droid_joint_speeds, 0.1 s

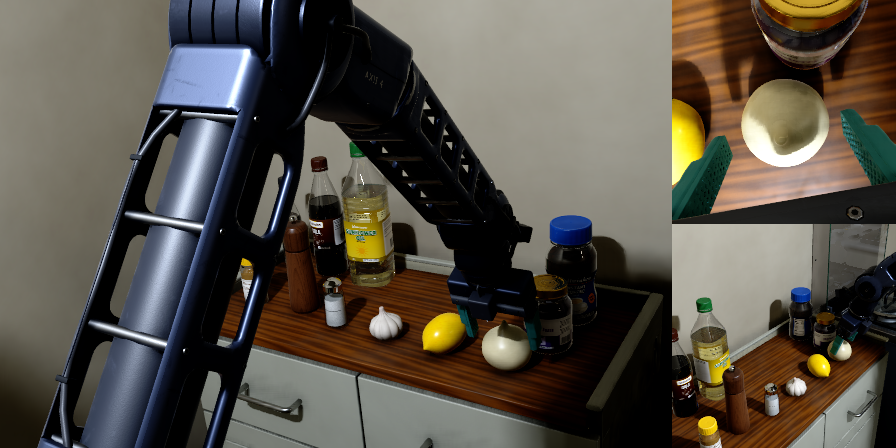R joints -44 32 3 101 -5 27 5, 686 496 58, 24 24 -94, 71 -70 0, 87. Camera 320 -448 643, 14 92 -36, 98 -19 -11

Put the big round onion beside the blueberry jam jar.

[-0.05, -0.41, 0.01, 0.33, 0.00, 0.06, 0.06, 0.00]
